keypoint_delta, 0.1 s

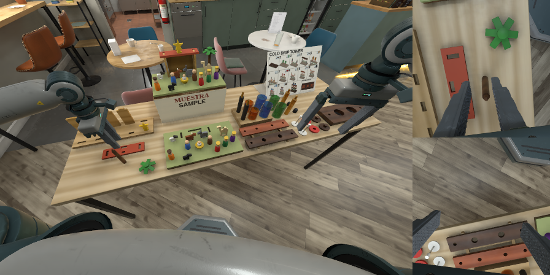R 396 357 310, 0 100 0, -99 0 11, 128. L -380 476 336, 1 100 1, 27 1 -96, 33. Base. Camera 637, 0 80 60, 100 0 0

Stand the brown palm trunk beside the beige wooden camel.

R500500500 L466509490499500499498500499 B500500500
